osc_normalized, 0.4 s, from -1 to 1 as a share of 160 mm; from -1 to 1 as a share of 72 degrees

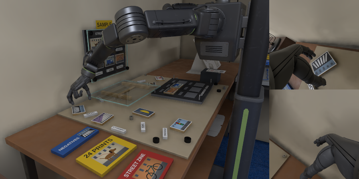R 543 -299 294, 0 0 -100, 100 0 0, 81, tips 13 -11 103, 20 89 104, 5 90 105, -8 34 56, -18 32 51. L 537 447 65, -5 -7 -100, -57 -82 9, 65, tips 12 0 105, 20 -78 105, 5 -78 105, -8 -34 56, -17 -33 50. Base. Camera -119 1017 394, 51 -80 -32, -85 -53 -2

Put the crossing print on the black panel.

[0.000, 0.000, 0.000, 0.000, 0.000, 0.000, -1.00, 0.000, 0.000, 0.000, 0.000, 0.000, 0.000, 0.000, 0.000, 0.000, 0.000, 0.000, 0.000, 0.000, 0.000, 0.000, 0.042, 0.027, -0.032, 0.026, -0.015, -0.021, -0.61, 0.000, 0.000, 0.000, 0.000, 0.000, 0.000, 0.000, 0.000, 0.000, 0.000, 0.000, 0.000, 0.000, 0.000, 0.000, 0.000, 0.000, 0.000]
